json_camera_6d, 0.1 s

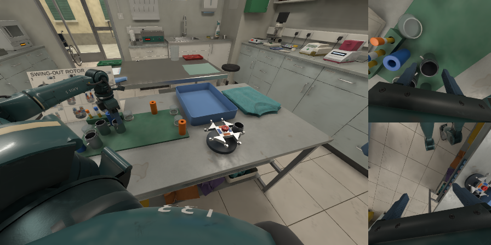R 351 64 169, 0 76 65, -82 -38 43, 110. L -345 -19 623, 0 76 65, 73 44 -52, 64. Base. Head 35 41. Camera 492, 0 -76 -66
{"right": {"position": [0.351, 0.064, 0.169], "rotation": [-0.573, 0.537, -0.620, -0.820, -0.375, 0.433], "gripper": 0.110}, "left": {"position": [-0.345, -0.019, 0.623], "rotation": [0.681, -0.475, 0.557, 0.732, 0.440, -0.520], "gripper": 0.064}, "base": [0.000, 0.000, 0.000], "head": [0.610, 0.714]}

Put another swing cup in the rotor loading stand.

{"right": {"position": [0.351, 0.064, 0.169], "rotation": [-0.573, 0.537, -0.620, -0.820, -0.375, 0.433], "gripper": 0.110}, "left": {"position": [-0.345, -0.011, 0.631], "rotation": [0.681, -0.476, 0.557, 0.732, 0.440, -0.520], "gripper": 0.064}, "base": [0.000, 0.000, 0.000], "head": [0.609, 0.714]}
